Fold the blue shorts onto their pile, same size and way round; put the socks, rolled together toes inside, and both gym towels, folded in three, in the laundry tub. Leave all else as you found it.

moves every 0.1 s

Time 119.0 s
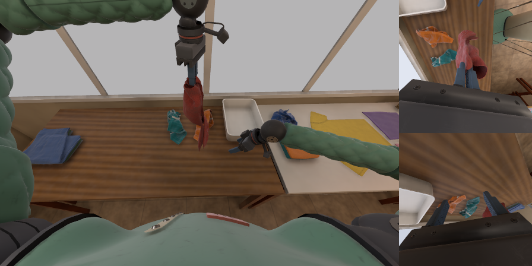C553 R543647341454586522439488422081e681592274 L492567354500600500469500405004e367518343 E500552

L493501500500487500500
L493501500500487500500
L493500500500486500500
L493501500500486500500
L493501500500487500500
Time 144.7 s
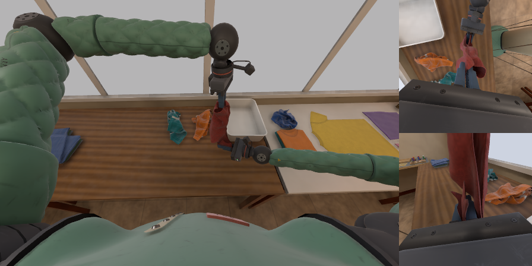C553 R524655347411523540539490592004e679594278 L521591352512599494459500409004e388534357 E500552

R497498498490502504500 L499500499
Re498497508 L499499499
R497498498500500500500
hold
hold
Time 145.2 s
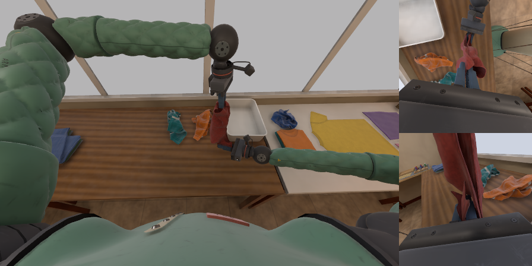C553 R524655347411523539540500591004e679593279 L521591353512599494459500409004e388535357 E500552

hold
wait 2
R496497499
hold
R496498498
hold
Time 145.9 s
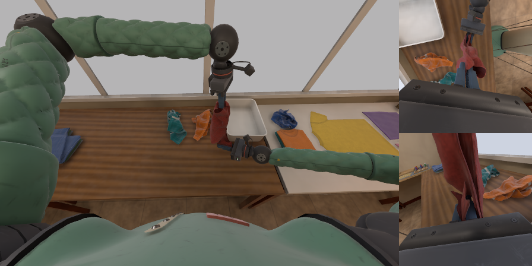C553 R523655347411523539540500591004e679593279 L521591353512599494459500409004e388535357 E500552

hold
hold
R497498498489503505500 L499501498
R497498498479506509500 L500503498
R497498499475507511500 L500504499
R497498499475507512500 L500504499
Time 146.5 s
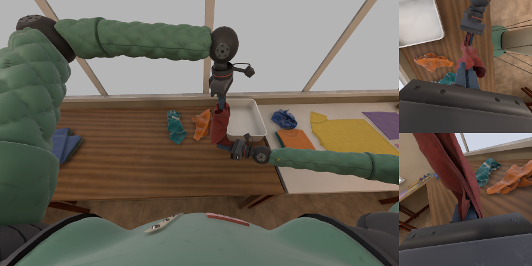C553 R523655347411523540545525586004e679593280 L521593352512599494459499409004e389536357 E500552

R497497498474507512500 L499504499
R497498498474507511500 L500504498
R497498498474507511500e498498507 L500504498
R497498498475507512500 L500505498
R497498498475507512500 L500504499
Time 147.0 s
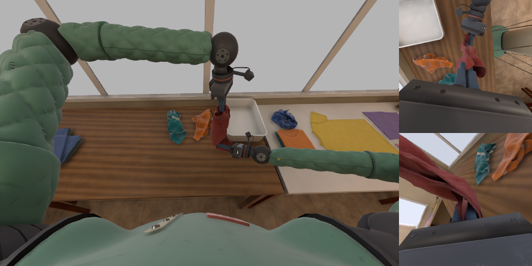C553 R523655347411523540544570557004e679592281 L522596352512599494459500409004e389537358 E500552

R497498498474507512500 L500504499
R498498498474507511500 L500504498
R498498499475507511500e498498506 L499505498
R497498499475507512500 L499504498
R497498499475507512500 L500504499
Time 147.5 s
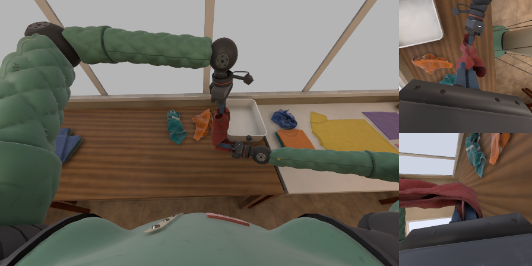C553 R523655348411523541530594513004e678592281 L522599352512599494459499409004e389539358 E500552

R497499498474507512500 L500505499
R497498498475506511500 L500504499
R497498498475506511500 L500504498
R498498498475507512500e498500505 L500504498
R497498498475507512500 L499504498
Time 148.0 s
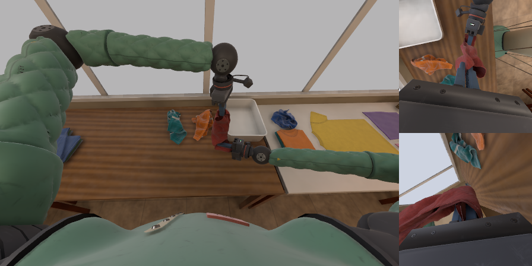C553 R523655347411523540508593465004e678592281 L523602352512599494459500409004e390541358 E500552

R497497498475507511500 L499504499
R497498498474507511500 L500504499
R497498498475507511500e498502503 L500504498
R497498499475507512500 L500504498
R497497499474507512500 L500505498e502502501
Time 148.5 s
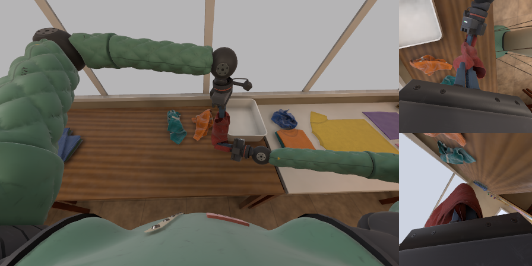C553 R523655347412523541484567427005e678592281 L523605352512599494459499409004e391543359 E500552

R497498498475506512500e498503502 L500505498e503503501
R497498498475506511500 L500504498
R497498498475507511500 L500503499
R497499498476507511500 L500505499
R497497498486504507500
